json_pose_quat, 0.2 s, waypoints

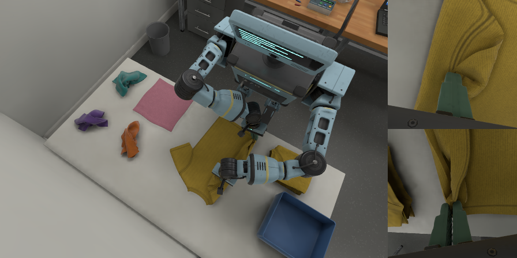R 296 98 850, 1 34 -94, -4 -94 -34, 4. L 564 61 822, -1 0 -100, -3 -100 0, 0. Base. Camera 830 57 1898, -35 -22 -91, -54 84 1
{"right": {"position": [0.296, 0.098, 0.850], "rotation": [0.171, -0.985, 0.019, -0.001], "gripper": 0.004}, "left": {"position": [0.564, 0.061, 0.822], "rotation": [0.001, 1.000, -0.017, -0.003], "gripper": 0.000}, "base": [0.000, 0.000, 0.000]}

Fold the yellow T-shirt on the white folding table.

{"right": {"position": [0.296, 0.084, 0.838], "rotation": [0.241, -0.970, 0.019, -0.002], "gripper": 0.000}, "left": {"position": [0.564, 0.061, 0.821], "rotation": [-0.002, 1.000, -0.014, -0.005]}}
